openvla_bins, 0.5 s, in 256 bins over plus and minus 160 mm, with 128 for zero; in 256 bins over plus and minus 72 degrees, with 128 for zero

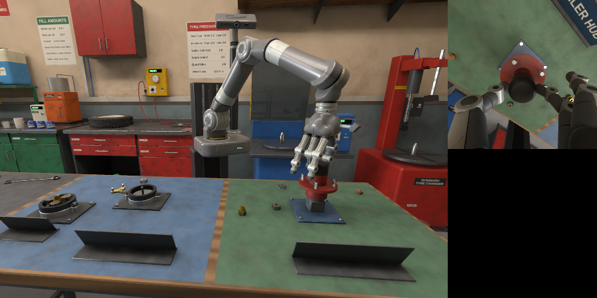R 321 53 696, 1 97 26, -83 16 -54, 49, tips 0 -37 176, 30 94 176, 0 35 178, -30 95 177. Base. Camera 1261, -1 -96 -26

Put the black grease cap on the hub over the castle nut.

127 117 125 128 128 128 97 128 116 129 128 128 128 128 144 131 128 128 128 128 128 128
